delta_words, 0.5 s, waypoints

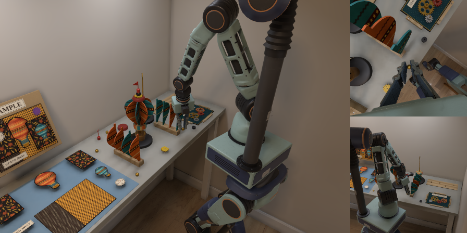R 58 710 1082, 4 97 24, 96 -10 25, 14. Base. Camera 794, 2 52 85, 100 -3 0

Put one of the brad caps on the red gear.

R right 82 down 3 away 119 tipaway 2 cw 2 tipleft 2 close 13 B500500500
